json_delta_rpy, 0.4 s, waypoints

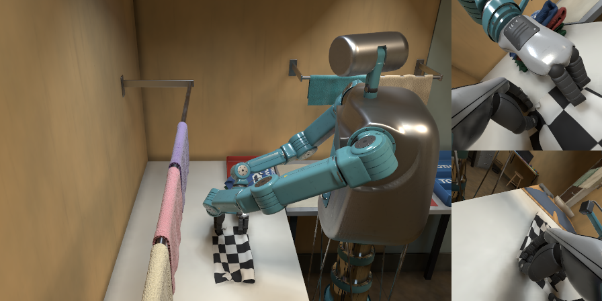R 416 -50 12, 0 1 -100, -18 98 1, 1, tips 17 42 120, 21 57 123, 4 60 123. L 508 -33 14, 0 0 -100, -25 97 0, 18, tips 16 -30 124, 21 -63 125, 4 -64 125. Base. Camera 221 1208 986, 18 -88 -45, -98 -21 0

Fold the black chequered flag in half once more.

{"right": {"position": {"x": 0.2, "y": -0.8, "z": -3.1}, "rotation": {"roll": -0.1, "pitch": 0.0, "yaw": 0.0}, "grip": 0.00, "thumb": {"thumb_x": -0.3, "thumb_y": -0.3, "thumb_z": 1.5}, "index": {"index_x": 0.2, "index_y": -1.6, "index_z": 1.0}, "middle": {"middle_x": 0.0, "middle_y": -2.5, "middle_z": 1.0}}, "left": {"position": {"x": -0.4, "y": 0.0, "z": -2.7}, "rotation": {"roll": -0.2, "pitch": 0.0, "yaw": 0.0}, "grip": 0.00, "thumb": {"thumb_x": 0.7, "thumb_y": -15.8, "thumb_z": -4.1}, "index": {"index_x": -0.3, "index_y": 11.0, "index_z": -3.0}, "middle": {"middle_x": 0.0, "middle_y": 7.1, "middle_z": -1.8}}, "base": {"forward": 0.0, "left": -0.1, "turn_left": 0.0}}
